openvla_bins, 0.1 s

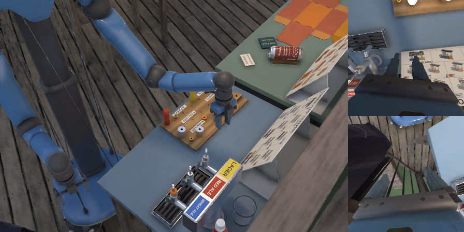R -383 304 1329, 4 65 76, 84 -43 33, 94. L 203 31 1416, 8 72 69, 85 -41 33, 36. Base. Camera 1341, -4 -65 -76

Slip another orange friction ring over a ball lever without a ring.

128 128 128 128 128 128 255 130 118 145 129 135 135 97 128 128 128
